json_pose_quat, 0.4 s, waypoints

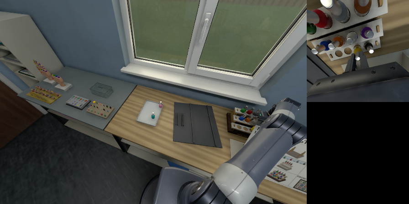R 617 -388 123, 0 0 -100, -3 -100 0, 14. Base. Camera 16 177 810, 63 22 -75, 32 -95 0
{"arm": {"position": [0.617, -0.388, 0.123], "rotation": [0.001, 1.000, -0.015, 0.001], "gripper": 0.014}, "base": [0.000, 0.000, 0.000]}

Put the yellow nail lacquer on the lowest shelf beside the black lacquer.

{"arm": {"position": [0.617, -0.386, 0.123], "rotation": [0.000, 1.000, -0.019, 0.001], "gripper": 0.009}}
